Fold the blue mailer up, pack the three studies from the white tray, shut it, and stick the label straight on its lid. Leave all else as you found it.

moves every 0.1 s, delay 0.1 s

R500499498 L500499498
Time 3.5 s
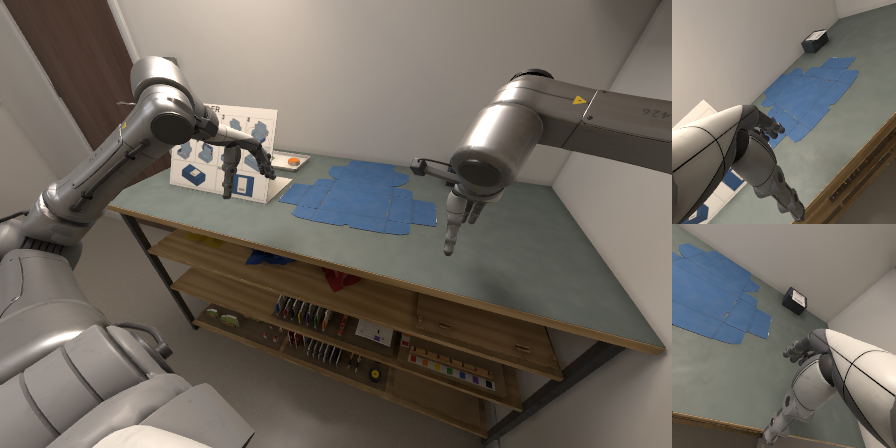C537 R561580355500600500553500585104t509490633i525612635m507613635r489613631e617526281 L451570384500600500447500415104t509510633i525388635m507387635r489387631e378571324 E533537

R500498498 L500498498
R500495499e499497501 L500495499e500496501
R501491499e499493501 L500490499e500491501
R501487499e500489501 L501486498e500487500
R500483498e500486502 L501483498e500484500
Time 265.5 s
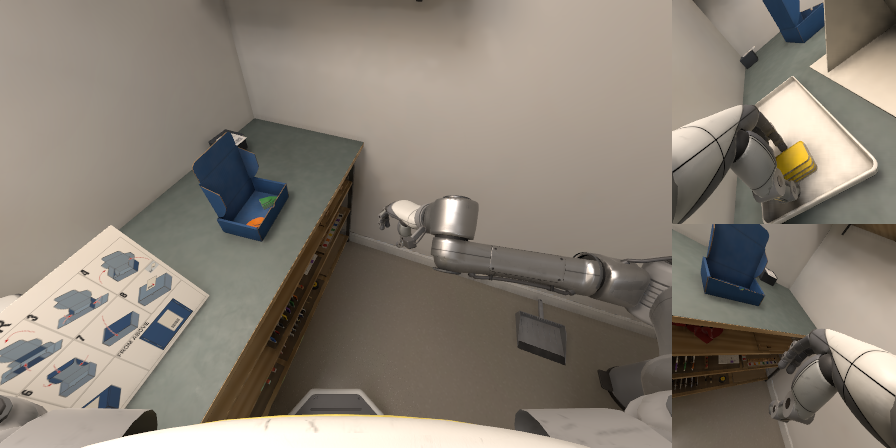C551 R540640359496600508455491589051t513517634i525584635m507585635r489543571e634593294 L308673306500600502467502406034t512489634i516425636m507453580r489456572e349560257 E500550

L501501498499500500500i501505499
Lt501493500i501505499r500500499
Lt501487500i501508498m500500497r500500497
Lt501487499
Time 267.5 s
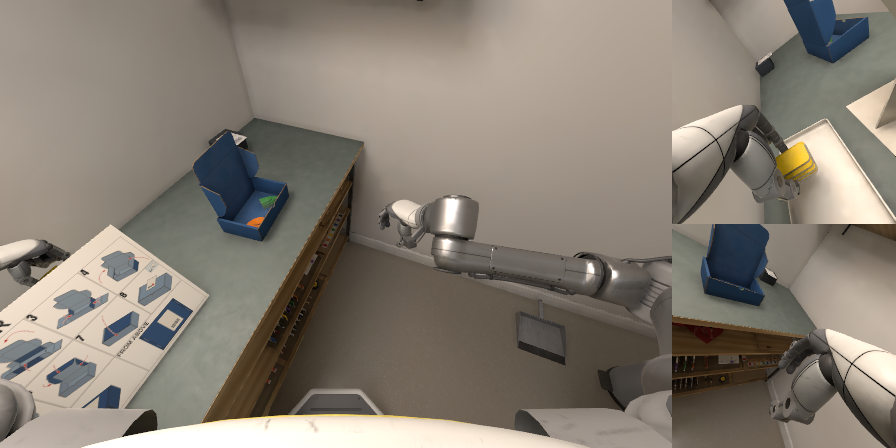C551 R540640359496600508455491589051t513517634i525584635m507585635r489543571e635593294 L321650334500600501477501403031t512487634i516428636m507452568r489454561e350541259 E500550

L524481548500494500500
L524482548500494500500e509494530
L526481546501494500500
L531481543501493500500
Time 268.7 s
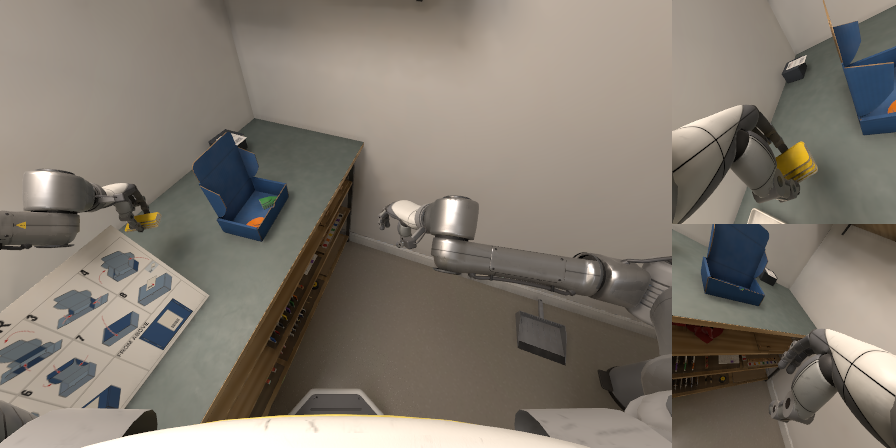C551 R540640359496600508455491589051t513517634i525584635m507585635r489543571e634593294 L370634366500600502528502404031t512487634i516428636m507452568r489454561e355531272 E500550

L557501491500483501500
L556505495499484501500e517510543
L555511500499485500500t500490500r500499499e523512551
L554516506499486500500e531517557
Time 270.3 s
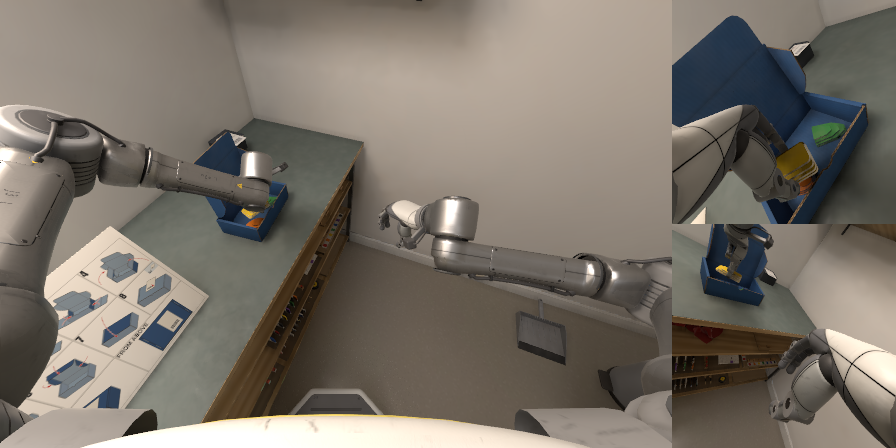C551 R540641359495600508455490589051t513517634i525584635m507585635r489543571e634593293 L431654402499600499578500437031t512487634i516428636m507452568r489453560e399556328 E500550

L478498515t500490499
L488498506t500490499
Lt500490499
Lt500490499
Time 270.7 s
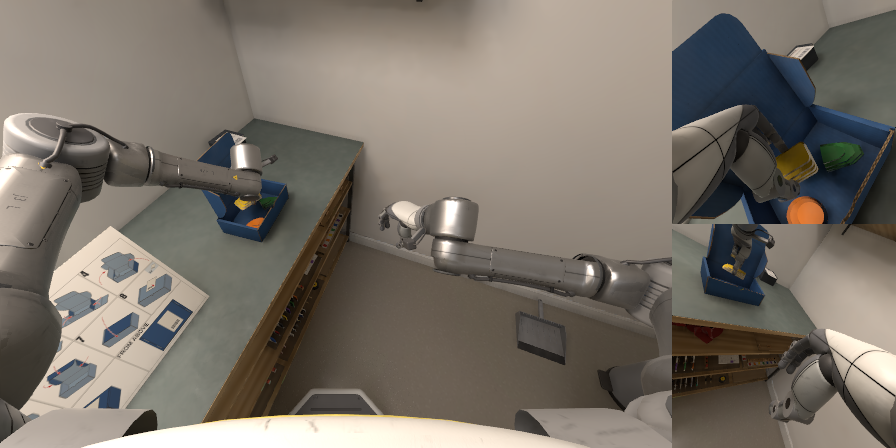C551 R540641359496600508455490589051t513517634i525584635m507585635r489543571e634593293 L423654410500600500577500437031t512487634i516428636m507452568r489453560e400558328 E500550

Lt500490499
Lt500490500
Lt500490500
L498499497t500490500
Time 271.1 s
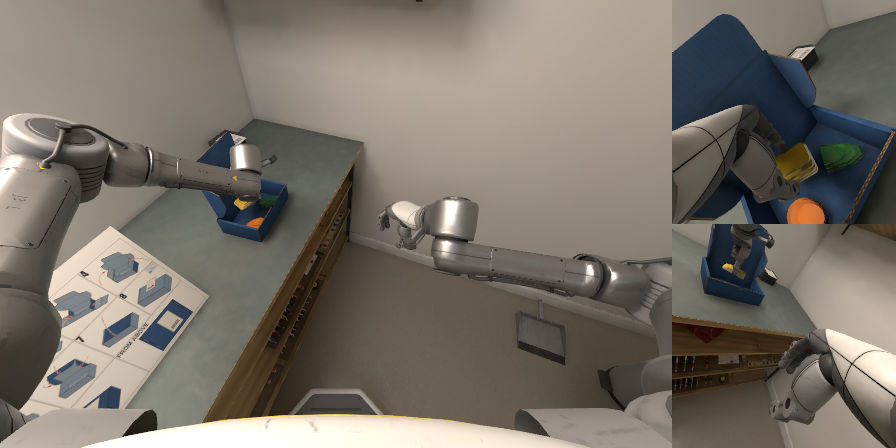C551 R540641359495600508455490589051t513517634i525584635m507585635r489543571e634593293 L423654410499600501577501436031t512487634i516428636m507452568r489453560e399558328 E500550

L498499497t500489499
hold
hold
L495512500500499500500t500490499
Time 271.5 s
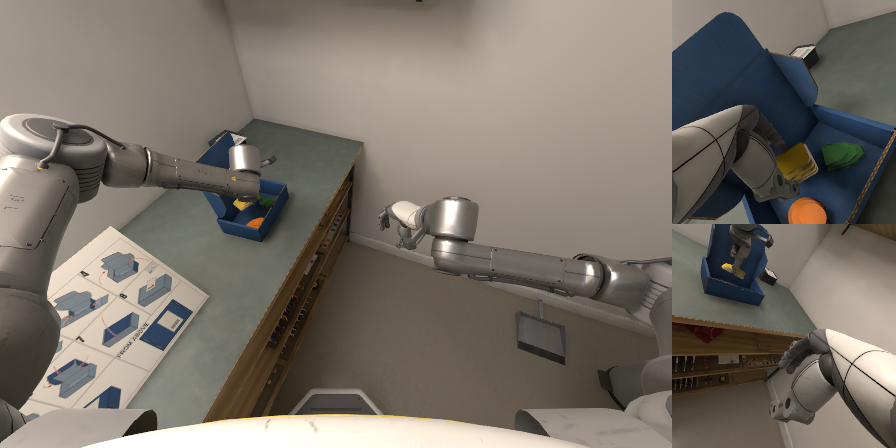C551 R540641359496600508455490589051t513517634i525584635m507585635r489543571e634593293 L422654410499600501577501436031t512487634i516428636m507452568r489453560e399558328 E500550

L492525501t500490499e509520503
L493532501t500490499e512522503
L496531500t500490499
L498527499t500490499
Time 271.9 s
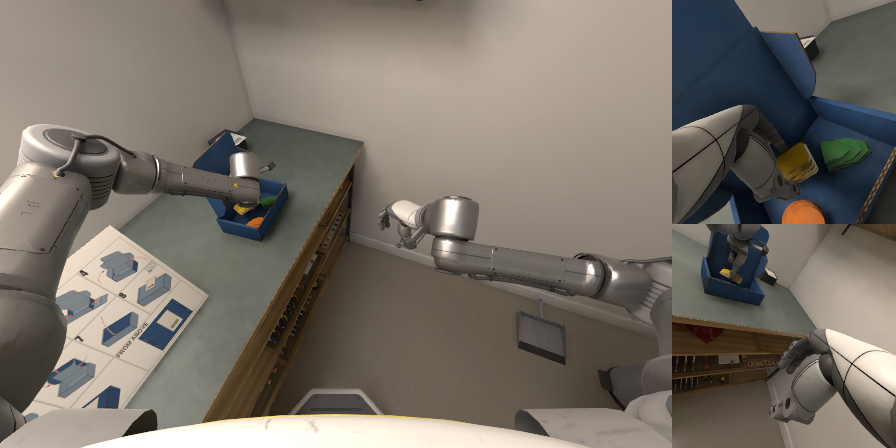C551 R540641359495600508455491589051t513517634i525584635m507585635r489543571e634593293 L420663410500600500578500437031t512487634i516428636m507452568r489453560e401563328 E500550

L500522498t500490499
L500515499t500490499
L499510499t500490499
L500505499t500490499
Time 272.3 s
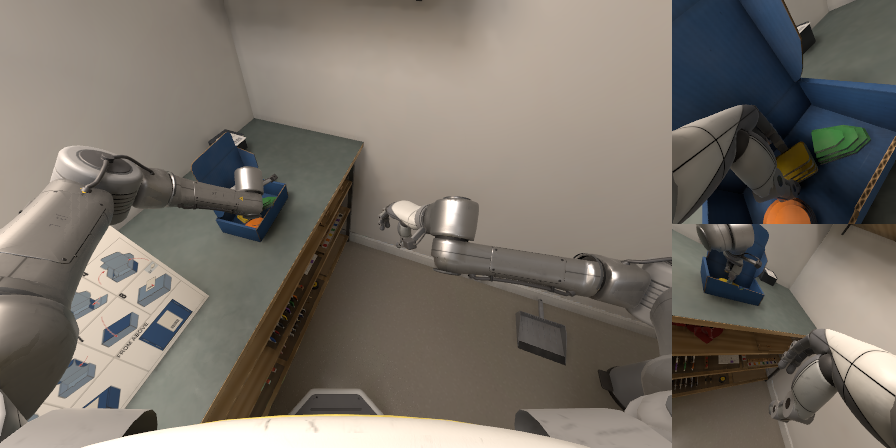C551 R540641359495600508455490589051t513517634i525584635m507585635r489543571e634593293 L420673410499600500578501437031t512487634i516428636m507452568r489453560e404572328 E500550

L500502498t500489500
L500502498500500500500t500489500
Lt500489500
Lt500492499i501507498
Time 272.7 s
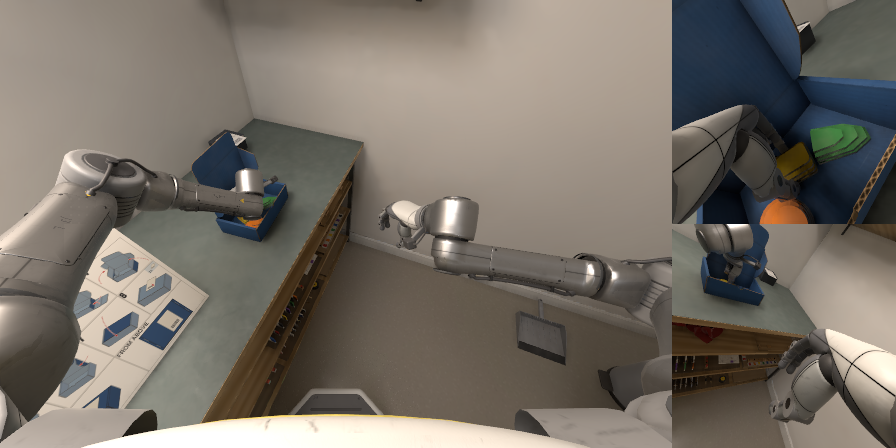C551 R540641359495600508455490589051t513517634i525584635m507585635r489543571e634593293 L419674411499600501578502437032t512488634i516429636m507452568r489453560e405573328 E500550

Lt500497500i500502500
Lt500501500i500499500
hold
Lt500501500i500499500
Li500498500
Lt500503500i500496500
Lt499506499i500489500m500501504r500501503
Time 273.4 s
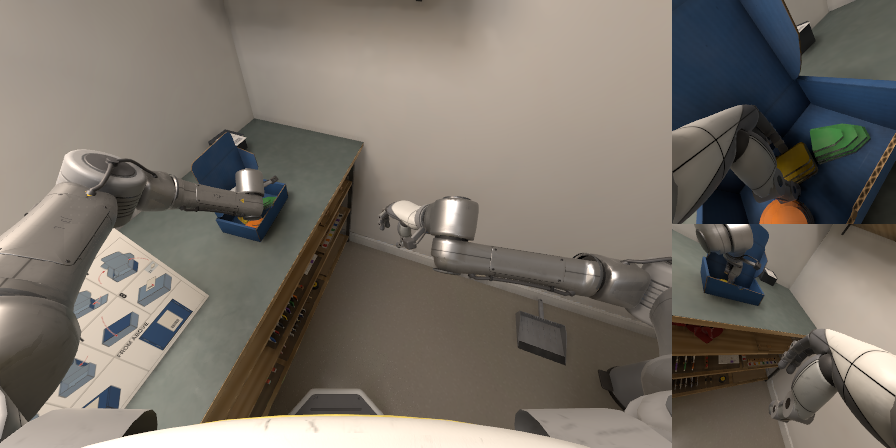C551 R540641359495600508455490589051t513517634i525584635m507585635r489543571e634593293 L419674411499600501578501437034t512490634i516428635m507452568r489453560e405573328 E500550

Li500484500m500501507r500503506
Lt499505500i500482500m500502508r500503508
Lt500501500i501484499m499500507r500502507
Lt500498501i500493500m499500506r500500506
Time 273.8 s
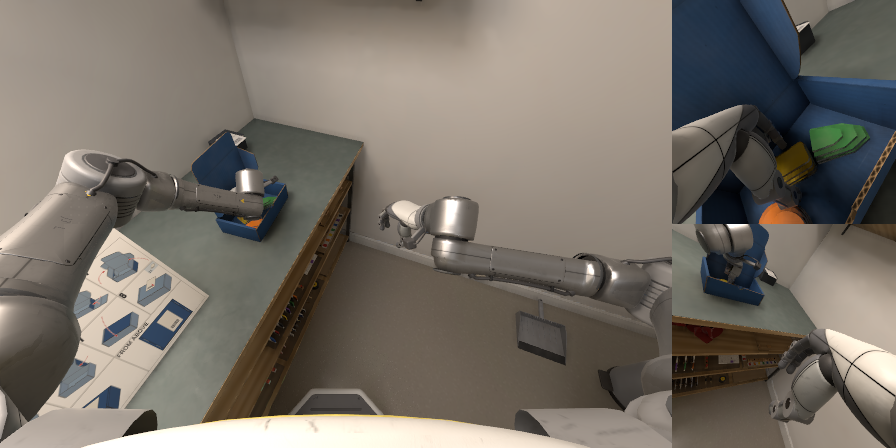C551 R540641359495600508455490589051t513517634i525584635m507585635r489543571e634593293 L420674411499600501578501437045t511495633i516416635m507453574r489456565e405573328 E500550

L499498499t501494500i500501500
L500486499r500500502
L502470498t501495500i500504500e494478502
L504458497t501497500e492469502
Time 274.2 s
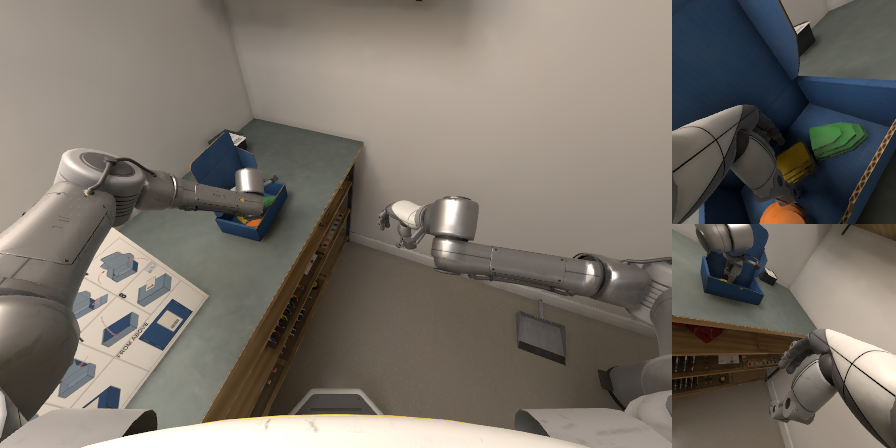C551 R540641359495600508455491589051t513517634i525584635m507585635r489543571e634593293 L420672410499600501578501437042t512490634i516412635m506453580r489456571e404571328 E500550

L507454495500501500500t501497500e491470501
L517459488500506500500e491473500
L528468481500511500500t501497500e491476497
L535477475501515500500t500493500i500510500m500500499r500500499e493480497
